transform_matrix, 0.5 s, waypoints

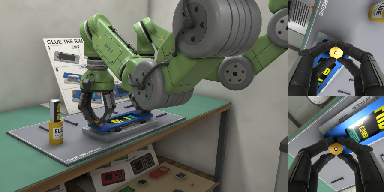R 437 -105 907, 0 0 -100, 54 84 0, 5, tips 19 -11 147, 18 10 147, -18 10 147, -18 -10 147. L 442 94 908, 0 0 -100, 89 45 0, 5, tips 19 9 146, 18 -12 147, -18 -6 146, -18 10 146. Base. Camera -183 646 1192, 62 -75 -24, -76 -64 4
right matrix: -0.838 0.545 -0.001 0.437 0.545 0.838 0.000 -0.105 0.001 0.000 -1.000 0.907; gripper: 0.005; thumb: 0.019 -0.011 0.147; index: 0.018 0.010 0.147; middle: -0.018 0.010 0.147; ring: -0.018 -0.010 0.147
left matrix: -0.448 0.894 -0.005 0.442 0.894 0.448 -0.002 0.094 0.001 -0.005 -1.000 0.908; gripper: 0.005; thumb: 0.019 0.009 0.146; index: 0.018 -0.012 0.147; middle: -0.018 -0.006 0.146; ring: -0.018 0.010 0.146
base: 0.000 0.000 0.000

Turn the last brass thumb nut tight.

right matrix: 0.146 0.989 -0.003 0.437 0.989 -0.146 -0.001 -0.105 -0.001 -0.002 -1.000 0.907; gripper: 0.020; thumb: 0.018 -0.018 0.147; index: 0.018 0.019 0.147; middle: -0.018 0.018 0.147; ring: -0.018 -0.017 0.147
left matrix: 0.617 0.787 -0.004 0.442 0.787 -0.617 0.000 0.095 -0.002 -0.003 -1.000 0.909; gripper: 0.007; thumb: 0.018 0.013 0.147; index: 0.018 -0.013 0.146; middle: -0.018 -0.012 0.147; ring: -0.018 0.013 0.146
base: 0.000 0.000 0.001
